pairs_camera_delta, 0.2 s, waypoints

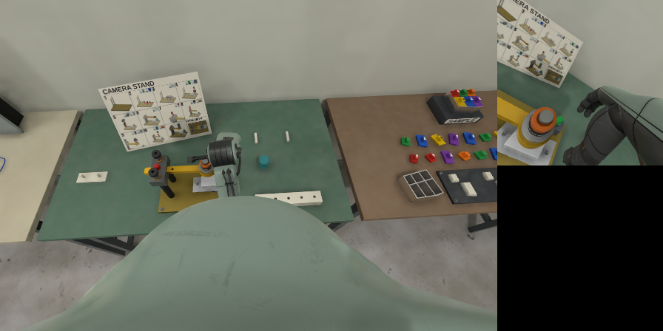R -84 -28 858, -1 49 87, 5 -87 49, 81, tips 20 8 149, 31 107 150, 8 108 150, -13 48 79. Base. Camera 942, 0 -49 -87

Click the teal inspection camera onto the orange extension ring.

position x=+39 y=-4 z=+32 rotation rx=+0.2 ry=-0.3 rz=-1.5 grip=-1 thumb thumb_x=+0 thumb_y=+4 thumb_z=+0 index index_x=-1 index_y=+0 index_z=+0 middle middle_x=+0 middle_y=-1 middle_z=+0 ring ring_x=+0 ring_y=+0 ring_z=-1 | base forward=+0 left=+0 turn_left=+0.0
